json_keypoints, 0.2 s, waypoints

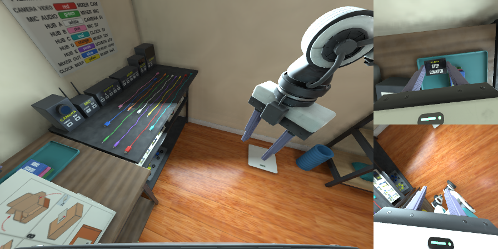R 349 -199 1053, 1 0 -100, -87 -50 0, 60. L 328 760 887, 4 14 -99, 96 -29 0, 69. Base. Head 0 47. Camera 150 0 1356, 68 0 -73, 0 -100 0
{"right": {"points": [348.0, -199.2, 1173.5, 383.4, -179.2, 1053.7, 313.9, -219.1, 1053.3]}, "left": {"points": [323.1, 743.4, 1005.5, 370.4, 747.2, 886.6, 285.3, 772.7, 886.8]}, "base": [0.0, 0.0, 0.000], "head": [-0.001, 0.820]}

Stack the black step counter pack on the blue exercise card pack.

{"right": {"points": [348.1, -199.2, 1173.7, 383.5, -179.2, 1053.9, 313.9, -219.0, 1053.5]}, "left": {"points": [326.4, 730.9, 1006.5, 369.3, 727.0, 887.6, 299.6, 765.1, 887.8]}, "base": [0.1, 0.0, 0.000], "head": [-0.004, 0.817]}
